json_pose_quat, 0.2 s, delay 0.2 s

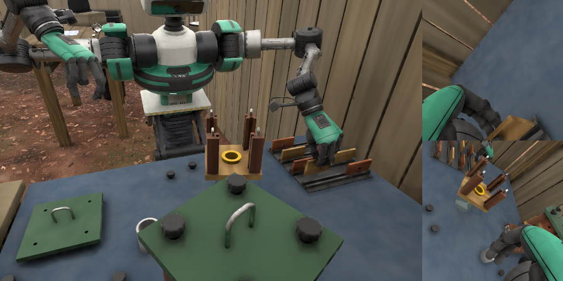R 405 -282 294, 13 -7 -99, 54 84 1, 44, tips 15 17 125, 23 76 126, 7 76 125, -10 40 66, -22 39 60. L 581 303 92, 1 20 -98, -100 -1 -1, 3, tips 15 -36 124, 24 -55 125, 7 -54 126, -10 -40 61, -21 -39 55. Base. Camera 1057 -170 513, -82 26 -51, 30 95 0
{"right": {"position": [0.405, -0.282, 0.294], "rotation": [0.070, 0.280, 0.957, -0.016], "gripper": 0.044, "thumb": [0.015, 0.017, 0.125], "index": [0.023, 0.076, 0.126], "middle": [0.007, 0.076, 0.125], "ring": [-0.010, 0.040, 0.066], "little": [-0.022, 0.039, 0.060]}, "left": {"position": [0.581, 0.303, 0.092], "rotation": [0.074, -0.709, 0.698, 0.070], "gripper": 0.003, "thumb": [0.015, -0.036, 0.124], "index": [0.024, -0.055, 0.125], "middle": [0.007, -0.054, 0.126], "ring": [-0.010, -0.040, 0.061], "little": [-0.021, -0.039, 0.055]}, "base": [0.000, 0.000, 0.000]}

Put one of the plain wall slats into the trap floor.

{"right": {"position": [0.405, -0.281, 0.294], "little": [-0.021, 0.039, 0.059]}, "left": {"position": [0.558, 0.270, 0.172], "rotation": [0.074, -0.694, 0.713, 0.070], "gripper": 0.000, "thumb": [0.016, -0.048, 0.120], "index": [0.023, -0.049, 0.123], "middle": [0.006, -0.047, 0.123], "ring": [-0.010, -0.040, 0.058], "little": [-0.021, -0.039, 0.053]}}
